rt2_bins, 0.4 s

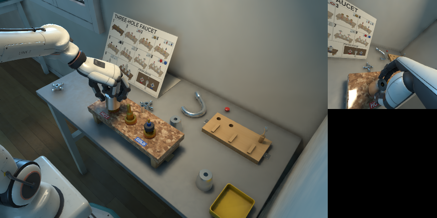R 482 102 157, 0 0 -100, 76 -65 0, 44, tips 22 33 176, 34 99 178, 9 97 178, -14 61 79, -31 60 72. Base. Camera 86 -519 777, 54 47 -70, 66 -76 -1

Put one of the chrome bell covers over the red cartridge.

0 128 128 120 128 128 128 200 128 128 128 128 128 128 128 128 128 128 128 128 128 128 128 128 128 128
